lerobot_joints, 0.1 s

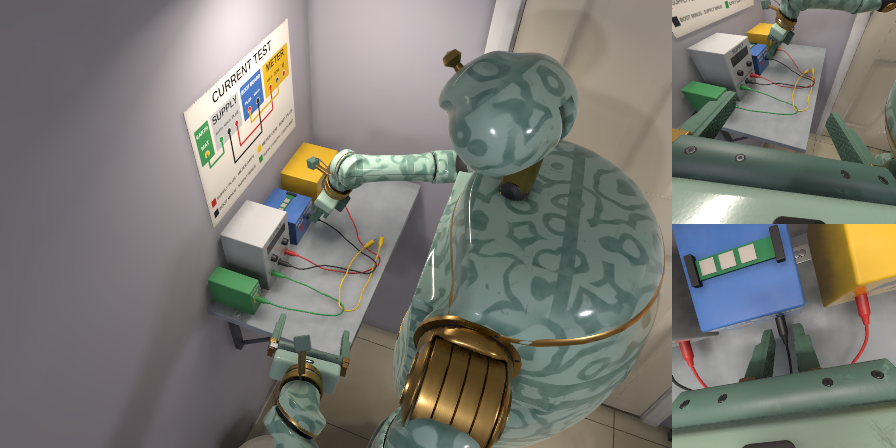R joints 15 43 -26 105 55 -87 59, 468 -328 61, 44 -3 -90, -4 -100 1, 23. L joints 7 57 -45 133 -107 26 -62, 296 69 190, 27 -91 -32, -95 -21 -21, 110. Torso joints 439. Base. Camera 67 514 993, 26 -64 -72, -93 -38 0
{"right_j1.pos": 15.2, "right_j2.pos": 43.4, "right_j3.pos": -26.1, "right_j4.pos": 105.4, "right_j5.pos": 54.8, "right_j6.pos": -86.7, "right_j7.pos": 58.7, "right_grip.pos": 21, "left_j1.pos": 7.2, "left_j2.pos": 57.4, "left_j3.pos": -44.8, "left_j4.pos": 133.2, "left_j5.pos": -106.8, "left_j6.pos": 25.7, "left_j7.pos": -61.6, "left_grip.pos": 100, "t1.pos": 438.7, "forward.pos": 0.0, "left.pos": 0.0, "turn_left.pos": 0.0}

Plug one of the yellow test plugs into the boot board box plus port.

{"right_j1.pos": 13.7, "right_j2.pos": 42.1, "right_j3.pos": -24.7, "right_j4.pos": 110.7, "right_j5.pos": 53.7, "right_j6.pos": -96.6, "right_j7.pos": 73.9, "right_grip.pos": 21, "left_j1.pos": 7.3, "left_j2.pos": 57.4, "left_j3.pos": -44.8, "left_j4.pos": 133.2, "left_j5.pos": -106.7, "left_j6.pos": 25.7, "left_j7.pos": -61.7, "left_grip.pos": 100, "t1.pos": 438.6, "forward.pos": 0.2, "left.pos": 0.0, "turn_left.pos": 0.0}
